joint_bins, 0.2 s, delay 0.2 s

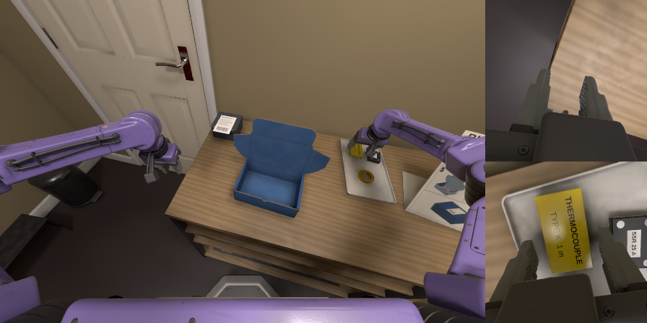R joints 103 49 46 56 -54 -57 35, 657 -505 40, 32 -10 -94, -31 -95 0, 66. L joints 114 61 65 118 -64 -89 78, 480 233 132, 17 -1 -98, -7 -100 0, 34. Torso joints 674. Base. Head 0 52. Camera 127 0 623, 62 0 -79, 0 -100 0

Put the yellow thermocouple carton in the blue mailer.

127 128 128 127 129 128 127 180 128 128 128 128 128 128 128 92 128 128 128 128 128 128
